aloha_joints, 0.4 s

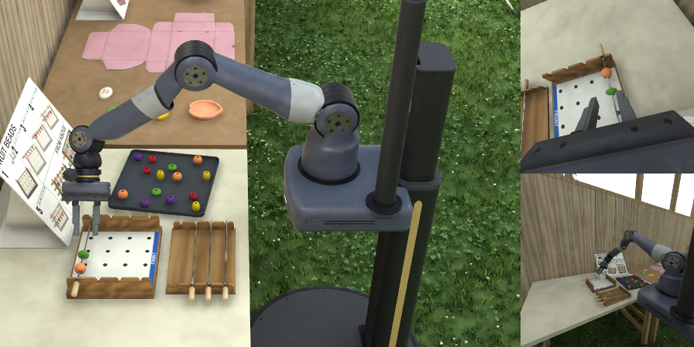R joints -3 73 49 44 63 -109, 673 173 104, 1 62 -79, 100 -1 1, 34. Torso joints 590. Base. Camera 316 1633 1376, -4 -80 -60, -100 3 2
[-0.057, 1.273, 0.847, 0.764, 1.105, -1.894, 0.31, 0.590, 0.000, 0.000, 0.000]

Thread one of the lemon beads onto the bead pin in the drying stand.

[-0.041, 1.127, 1.015, 0.448, 1.026, -1.770, 0.31, 0.590, 0.000, 0.000, 0.000]
